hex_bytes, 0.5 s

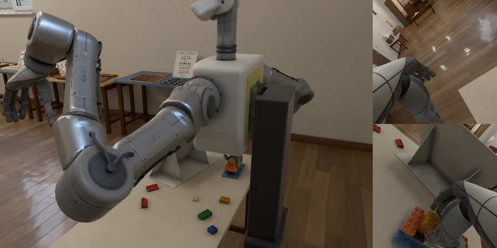R 248 811 1624, -1 100 0, -92 -1 40, 44, tips 14 20 134, 25 81 135, 7 81 135, -11 44 70. L -378 249 739, 0 100 0, 92 0 -40, 104, tips 9 10 133, 25 -112 135, 6 -113 135, -11 -113 131. Base. Camera 917, -1 34 94, 100 2 0

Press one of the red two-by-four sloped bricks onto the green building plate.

80880965E80080080091F8008008008008008008008008008017FB8128047FE7FF800800800000800800800800800800800800800800800800800800800
